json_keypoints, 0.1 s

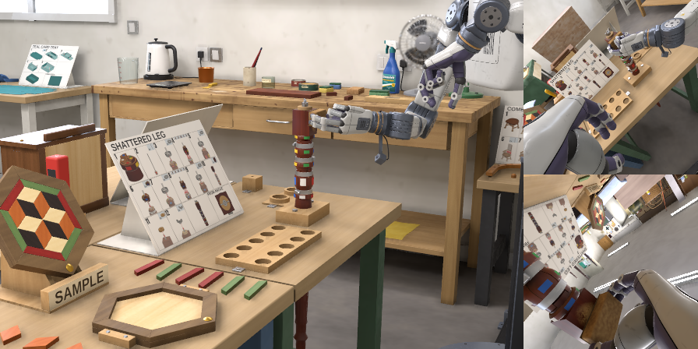R 560 -80 275, 76 -63 18, 64 77 0, 64, tips 16 5 125, 24 84 125, 7 84 125, -10 42 56, -22 42 51. L 399 327 371, 0 0 -100, -62 79 0, 31, tips 13 -24 124, 21 -74 125, 4 -67 125, -10 -42 57, -22 -41 51. Base. Camera 1134 1827 587, -21 -95 -23, -98 21 0
{"right": {"points": [469.5, -4.7, 253.3, 533.6, -112.4, 275.0, 587.2, -47.5, 275.4], "thumb": [16.5, 4.6, 124.5], "index": [24.1, 83.6, 125.1], "middle": [6.5, 83.9, 124.8], "ring": [-10.0, 42.4, 56.0], "little": [-21.9, 41.8, 50.9]}, "left": {"points": [398.8, 327.6, 490.5, 383.3, 347.2, 370.4, 414.7, 307.2, 370.6], "thumb": [12.6, -24.3, 124.2], "index": [20.7, -73.6, 125.0], "middle": [3.9, -67.0, 125.0], "ring": [-9.8, -42.2, 56.7], "little": [-21.9, -41.1, 51.3]}, "base": [0.0, 0.0, 0.000]}

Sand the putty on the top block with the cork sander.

{"right": {"points": [471.2, -6.2, 242.1, 540.1, -108.1, 264.0, 584.2, -54.5, 264.4], "thumb": [17.7, 35.2, 121.4], "index": [22.8, 67.4, 123.2], "middle": [5.5, 71.0, 122.8], "ring": [-10.0, 43.3, 56.0], "little": [-21.5, 41.8, 50.8]}, "left": {"points": [399.2, 327.2, 490.5, 383.5, 347.0, 370.4, 415.2, 306.6, 370.6], "thumb": [12.7, -23.8, 124.3], "index": [20.7, -73.5, 124.8], "middle": [4.0, -66.8, 124.9], "ring": [-10.0, -42.8, 57.0], "little": [-21.2, -41.1, 51.9]}, "base": [0.0, -0.1, 0.000]}
